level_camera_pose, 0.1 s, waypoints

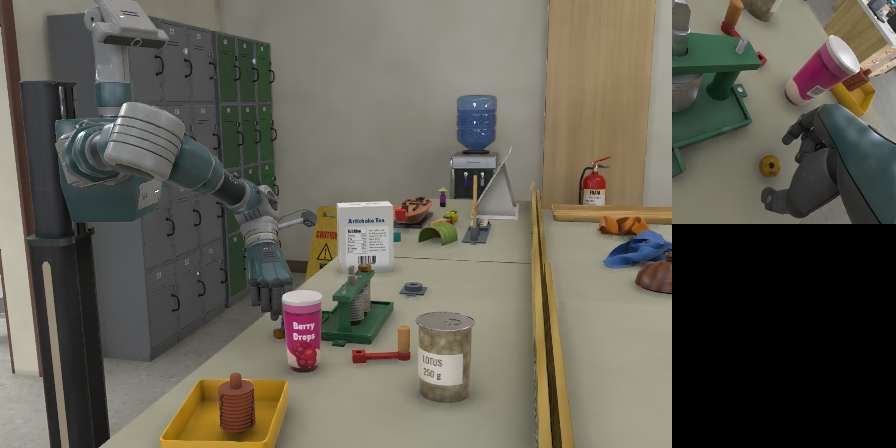R -111 381 1116, -1 100 -1, 32 -1 -95, 37, tips 15 11 124, 15 82 125, 6 43 74, -10 40 66, -22 39 60. Camera 414, 0 18 98, 100 2 0
R472595529499600499532499405037t500500500i500500500m500500500r500500500l500500500

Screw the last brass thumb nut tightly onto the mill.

R472600529500600499533499406014t500516500i500481500m500500499l500500499
